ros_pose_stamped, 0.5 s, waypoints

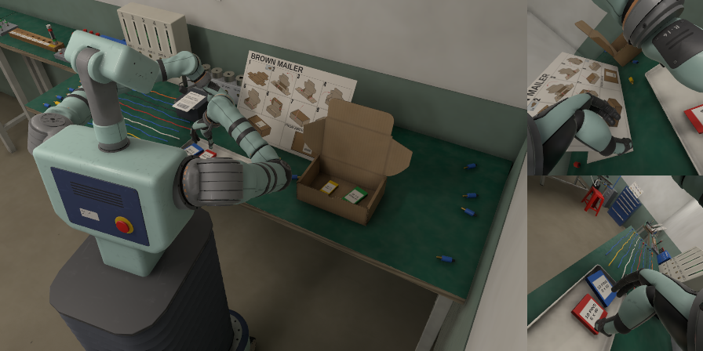R 466 49 79, 0 0 -100, 23 97 0, 50, tips 13 8 105, 18 71 105, 3 71 105. L 592 36 126, 0 0 -100, -17 99 0, 34, tips 13 -16 105, 17 -63 105, 3 -62 105. Base. Camera -521 -611 1037, 66 29 -70, 36 -93 -5
right_pose: {position: {x: 0.4656, y: 0.0495, z: 0.0789}, orientation: {x: 0.117, y: 0.993, z: -0.002, w: 0.001}}
right_gripper: {position: 0.0504}
right_thumb: {thumb_x: 0.0126, thumb_y: 0.0078, thumb_z: 0.1046}
right_index: {index_x: 0.0177, index_y: 0.0706, index_z: 0.1055}
right_middle: {middle_x: 0.0032, middle_y: 0.0710, middle_z: 0.1051}
left_pose: {position: {x: 0.5919, y: 0.0357, z: 0.1263}, orientation: {x: -0.083, y: 0.997, z: 0.000, w: 0.001}}
left_gripper: {position: 0.0343}
left_thumb: {thumb_x: 0.0128, thumb_y: -0.0157, thumb_z: 0.1045}
left_index: {index_x: 0.0174, index_y: -0.0626, index_z: 0.1054}
left_middle: {middle_x: 0.0031, middle_y: -0.0624, middle_z: 0.1050}
base: {forward: 0.0000, left: 0.0000, turn_left: 0.000}

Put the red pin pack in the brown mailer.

right_pose: {position: {x: 0.4651, y: 0.0517, z: 0.0185}, orientation: {x: 0.117, y: 0.993, z: 0.000, w: 0.002}}
right_gripper: {position: 0.0523}
right_thumb: {thumb_x: 0.0127, thumb_y: 0.0075, thumb_z: 0.1046}
right_index: {index_x: 0.0176, index_y: 0.0708, index_z: 0.1055}
right_middle: {middle_x: 0.0032, middle_y: 0.0720, middle_z: 0.1051}
left_pose: {position: {x: 0.5914, y: 0.0353, z: 0.1265}, orientation: {x: -0.083, y: 0.997, z: 0.001, w: 0.002}}
left_gripper: {position: 0.0345}
left_thumb: {thumb_x: 0.0129, thumb_y: -0.0154, thumb_z: 0.1037}
left_index: {index_x: 0.0174, index_y: -0.0627, index_z: 0.1053}
